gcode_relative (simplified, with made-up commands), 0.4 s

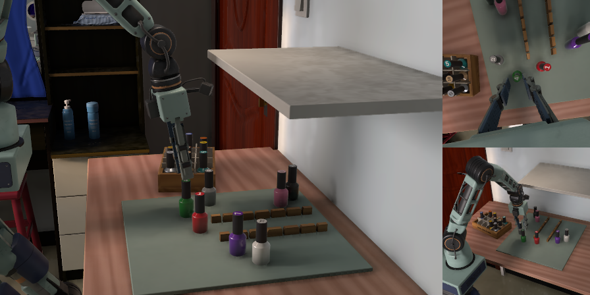R 454 -124 128, 18 2 -98, 9 -100 0, 35. Base. Camera 290 -1277 536, 20 93 -30, 98 -21 0

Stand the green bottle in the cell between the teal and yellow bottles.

G91 G1 X1.8 Y0.1 Z-26.0
